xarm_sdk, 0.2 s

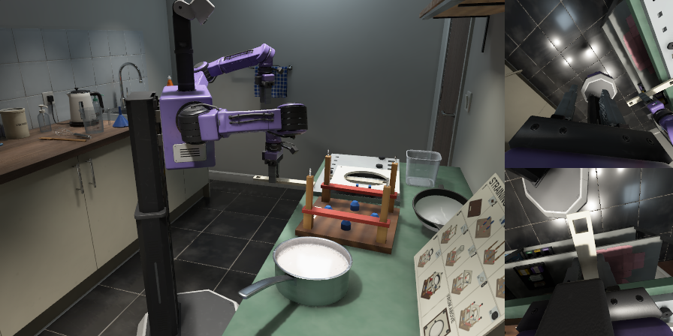R 374 12 38, 0 0 -100, 50 86 0, 31. L 411 346 302, 0 0 -100, 24 -97 0, 42. Base. Camera 45 -1389 578, 16 93 -32, 98 -18 -2
right.set_servo_cartesian([374.1, 12.2, 37.8, -179.9, -0.2, 149.7])
right.set_gripper_position(281)
left.set_servo_cartesian([410.8, 345.9, 301.8, -179.7, 0.0, 13.7])
left.set_gripper_position(380)
base.move(0.0, 0.0, 0.0)

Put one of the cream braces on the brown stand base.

right.set_servo_cartesian([397.2, -21.4, 37.7, -179.9, -0.2, 149.7])
right.set_gripper_position(0)
left.set_servo_cartesian([411.1, 345.1, 301.9, -179.7, 0.0, 13.7])
